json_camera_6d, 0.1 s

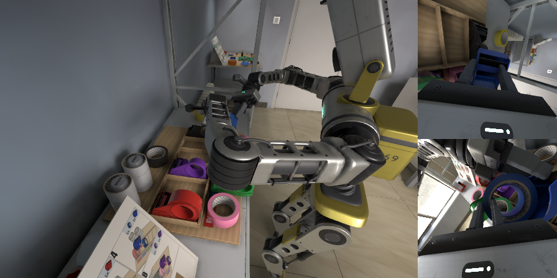R 105 -95 754, -50 80 -33, -65 -9 76, 17. L -1 -93 803, -11 9 99, 28 -95 12, 49. Base. Camera 605, 1 -80 -59
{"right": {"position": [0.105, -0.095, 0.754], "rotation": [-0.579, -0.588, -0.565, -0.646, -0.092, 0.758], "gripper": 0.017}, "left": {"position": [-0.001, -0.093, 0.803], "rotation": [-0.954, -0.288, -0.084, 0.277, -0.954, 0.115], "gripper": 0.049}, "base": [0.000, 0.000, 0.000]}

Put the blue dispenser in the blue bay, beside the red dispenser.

{"right": {"position": [0.106, -0.096, 0.755], "rotation": [-0.579, -0.588, -0.565, -0.646, -0.092, 0.758], "gripper": 0.000}, "left": {"position": [0.000, -0.096, 0.802], "rotation": [-0.958, -0.273, -0.088, 0.263, -0.958, 0.112], "gripper": 0.030}, "base": [0.000, 0.000, 0.000]}
